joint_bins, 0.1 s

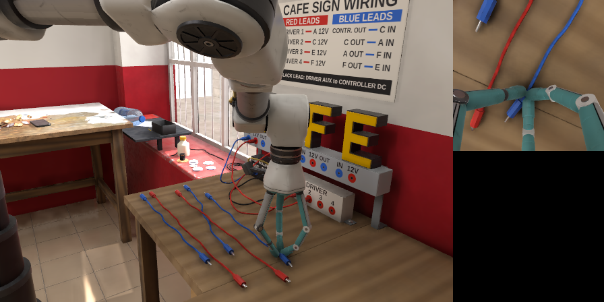R joints 96 61 -124 111 80 -61 57, 509 -348 11, 0 0 -100, 99 -10 0, 0, tips 0 -10 198, 1 2 199, -6 3 197. Torso joints 392. Base. Camera 54 -809 433, 54 78 -30, 82 -57 0

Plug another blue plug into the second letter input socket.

130 129 129 130 129 125 129 28 128 128 128 128 128 128 128 128 128 128 128 128 128
